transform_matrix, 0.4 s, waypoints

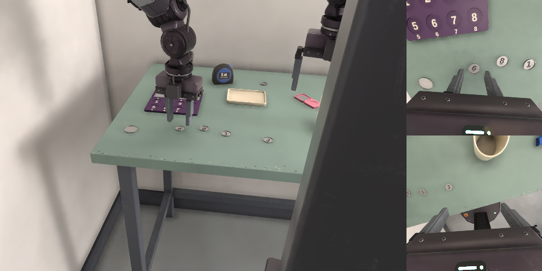R 373 41 176, 0 0 -100, 0 -100 0, 110. L 361 378 35, -1 0 -100, 0 -100 0, 43. Base. Camera -336 87 469, 80 26 -54, 32 -95 3
right matrix: 1.000 0.000 -0.002 0.373 0.000 -1.000 -0.002 0.041 -0.002 0.002 -1.000 0.176; gripper: 0.110
left matrix: 1.000 0.001 -0.005 0.361 0.001 -1.000 -0.003 0.378 -0.005 0.003 -1.000 0.035; gripper: 0.043
base: 0.000 0.000 0.000

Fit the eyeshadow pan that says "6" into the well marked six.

right matrix: 1.000 0.000 -0.001 0.374 0.000 -1.000 -0.003 0.041 -0.001 0.003 -1.000 0.176
left matrix: 1.000 0.001 -0.006 0.362 0.001 -1.000 -0.003 0.378 -0.006 0.003 -1.000 0.015; gripper: 0.036
